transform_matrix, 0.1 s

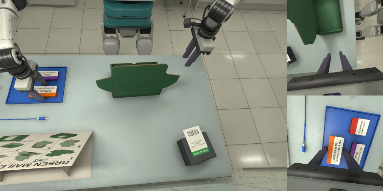R 546 -426 18, 0 0 -100, -100 0 0, 71. L 482 251 169, 0 -9 -100, -100 -4 0, 36. Base. Camera 923 -36 781, -40 11 -91, 7 99 9
right matrix: -0.004 -1.000 0.000 0.546 -1.000 0.004 -0.001 -0.426 0.001 0.000 -1.000 0.018; gripper: 0.071
left matrix: 0.036 -0.999 0.003 0.482 -0.995 -0.036 -0.093 0.251 0.093 0.001 -0.996 0.169; gripper: 0.036
base: 0.000 0.000 0.000

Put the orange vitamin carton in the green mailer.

right matrix: -0.004 -1.000 0.001 0.546 -1.000 0.004 0.000 -0.426 0.000 -0.001 -1.000 0.019; gripper: 0.069
